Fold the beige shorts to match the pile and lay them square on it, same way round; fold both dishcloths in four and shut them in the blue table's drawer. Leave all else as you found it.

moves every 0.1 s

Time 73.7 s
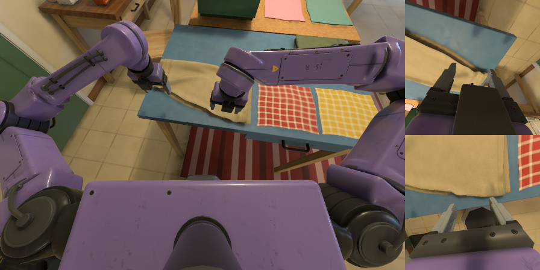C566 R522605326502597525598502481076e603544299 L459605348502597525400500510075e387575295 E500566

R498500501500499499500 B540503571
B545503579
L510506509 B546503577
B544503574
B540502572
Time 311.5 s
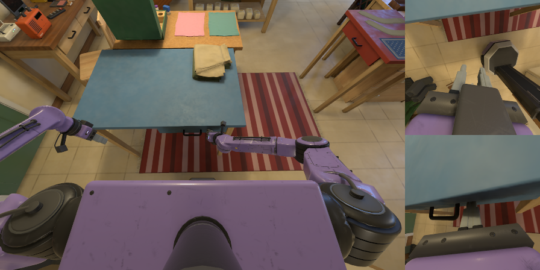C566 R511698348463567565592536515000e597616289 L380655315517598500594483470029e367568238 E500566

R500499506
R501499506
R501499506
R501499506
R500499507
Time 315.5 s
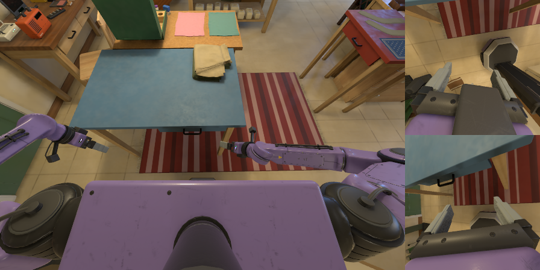C566 R537673317459579546591540512094e629588268 L380652305517598500594484470094e369564228 E500566

done
